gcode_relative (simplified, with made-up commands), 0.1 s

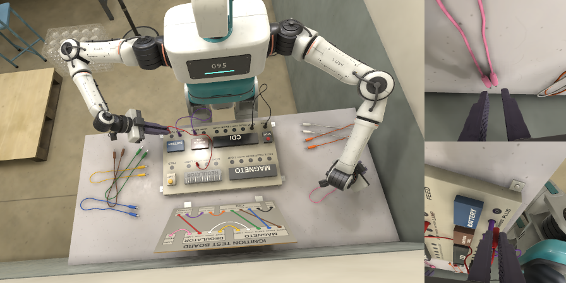R 219 -257 97, -12 67 -74, -98 -18 0, 10. L 437 532 47, -29 67 -68, -92 -39 0, 21. Base. Camera 653 -1 1017, -37 -6 -93, 6 99 -9

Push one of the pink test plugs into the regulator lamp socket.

T1 G91 G1 X2.1 Y-0.5 Z-5.4 A0.0 B-0.1 C0.5 S0.0
